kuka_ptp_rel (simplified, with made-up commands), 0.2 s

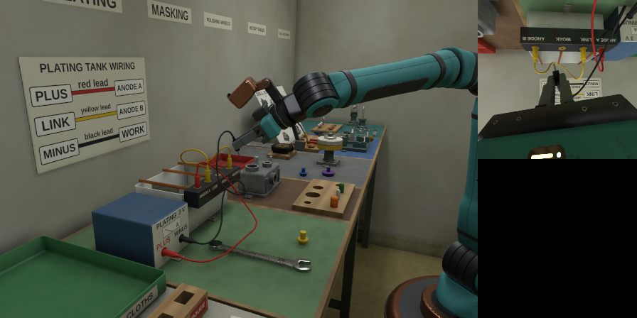R joints -45 0 98 -48 43 51, 669 447 210, 82 10 -56, -23 96 -17, 10. Camera 263 1226 415, 44 -85 -27, -89 -46 0

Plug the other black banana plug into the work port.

PTP_REL {A1 1.07, A2 1.09, A3 2.60, A4 -12.98, A5 -6.25, A6 16.02}
GRIP(0.2)
